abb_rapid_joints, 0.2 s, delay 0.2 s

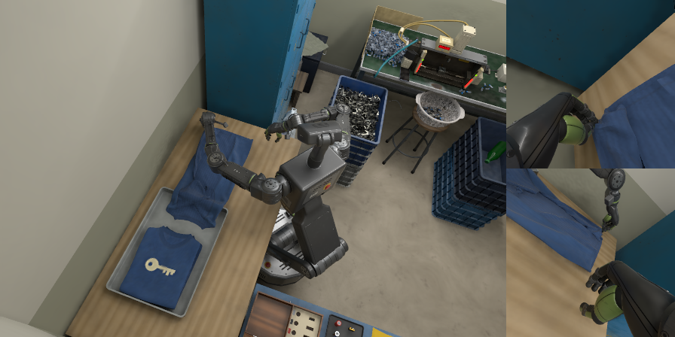R joints 71 51 -76 133 54 -72 48, 391 -98 899, -1 0 -100, 82 57 -1, 30, tips 14 24 124, 21 69 125, 4 69 125, -13 70 121, -27 72 109. L joints 77 21 -76 49 77 -50 -24, 702 148 856, 15 15 -98, -70 71 0, 0, tips 13 -50 120, 22 -56 126, 4 -53 125, -13 -49 122, -28 -50 109. Torso joints 368. Base. Camera -442 823 2490, 39 -37 -84, -58 -81 9
T_ROB_R: MoveAbsJ [70.9,50.9,-75.8,133.5,54.1,-71.9,48.5], vmax, fine, tool0;
T_ROB_R: g_MoveTo 29.9;
T_ROB_R: Set_thumb [14.5,24.3,124.5];
T_ROB_R: Set_index [21.0,69.0,125.3];
T_ROB_R: Set_middle [4.0,69.3,125.4];
T_ROB_R: Set_ring [-12.8,69.6,121.4];
T_ROB_R: Set_little [-27.3,71.5,109.0];
T_ROB_L: MoveAbsJ [76.9,21.3,-75.8,49.1,77.0,-50.2,-24.0], vmax, fine, tool0;
T_ROB_L: g_MoveTo 0.0;
T_ROB_L: Set_thumb [13.1,-50.0,120.2];
T_ROB_L: Set_index [22.3,-55.7,126.0];
T_ROB_L: Set_middle [4.5,-52.6,124.7];
T_ROB_L: Set_ring [-12.7,-48.7,121.7];
T_ROB_L: Set_little [-27.9,-50.3,109.5];
Set_torso [368.3];
Set_base [0.0,0.0,0.0];

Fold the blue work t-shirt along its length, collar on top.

T_ROB_R: g_MoveTo 30.0;
T_ROB_R: Set_thumb [14.6,24.1,124.5];
T_ROB_R: Set_index [21.1,68.9,125.3];
T_ROB_R: Set_middle [4.0,68.5,125.4];
T_ROB_R: Set_little [-27.3,71.7,109.0];
T_ROB_L: MoveAbsJ [78.3,24.6,-78.8,59.1,68.5,-49.5,-14.2], vmax, fine, tool0;
T_ROB_L: Set_thumb [19.2,-71.0,108.2];
T_ROB_L: Set_index [19.5,-36.0,116.9];
T_ROB_L: Set_middle [4.9,-45.4,121.2];
T_ROB_L: Set_ring [-12.6,-49.1,121.7];
T_ROB_L: Set_little [-27.8,-50.7,109.5];
